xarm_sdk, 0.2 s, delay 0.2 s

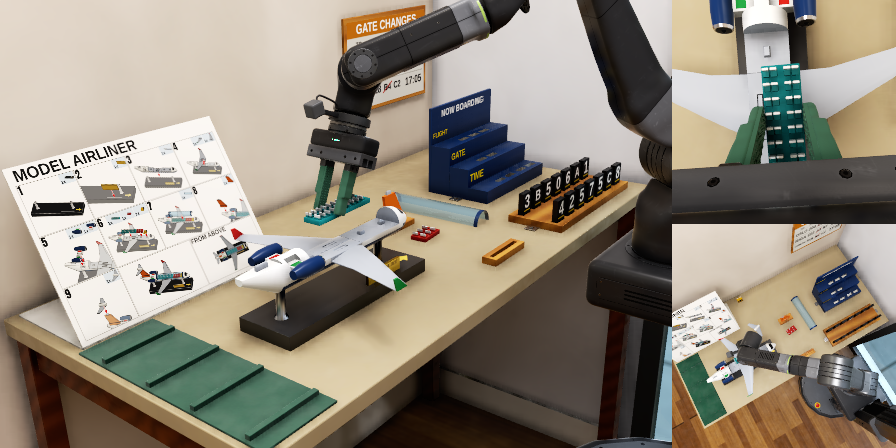R 472 470 164, -1 40 -92, 100 2 0, 33. Base. Camera -342 1382 596, 62 -70 -36, -76 -65 -4
arm.set_servo_cartesian([471.7, 470.4, 164.0, 179.9, -23.6, 91.3])
arm.set_gripper_position(255)
base.move(0.0, 0.0, 0.0)

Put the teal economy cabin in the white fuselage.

arm.set_servo_cartesian([454.4, 497.7, 137.4, 180.1, -24.2, 90.8])
arm.set_gripper_position(1)
base.move(0.0, 0.1, 0.0)
